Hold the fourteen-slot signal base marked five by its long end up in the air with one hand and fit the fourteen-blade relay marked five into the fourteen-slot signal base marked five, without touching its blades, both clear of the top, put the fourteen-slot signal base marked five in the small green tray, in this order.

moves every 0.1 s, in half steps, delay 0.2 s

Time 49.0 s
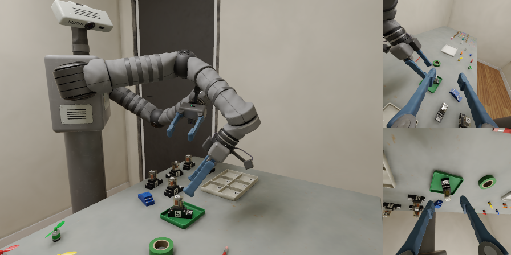C512 R500582427444583509485501401070e493490482 L489553458470542414405489529060e456559570

hold
hold
hold
hold
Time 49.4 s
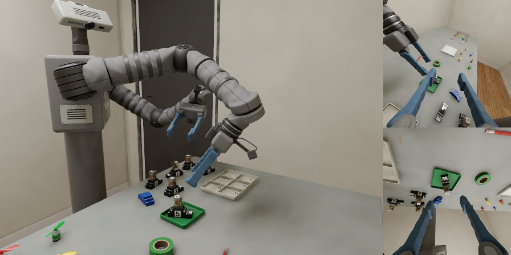C512 R501578427444582509485501401070e493488481 L489553458470542414405489529060e456559570

hold
hold
hold
hold
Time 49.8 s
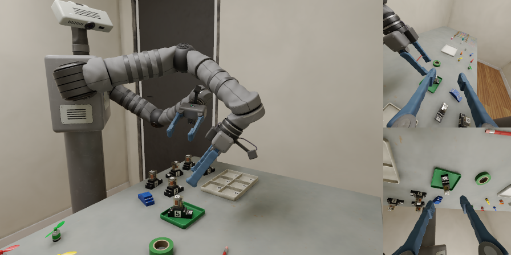C512 R501578427444582509485501401070e493488481 L489553458470542414405489529060e456559570

hold
hold
hold
hold
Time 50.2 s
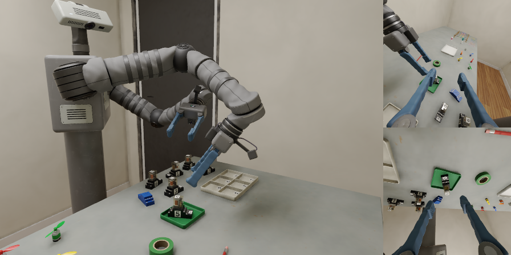C512 R501578427444582509485501401070e493488481 L489553458470542414405489529060e456559570

done
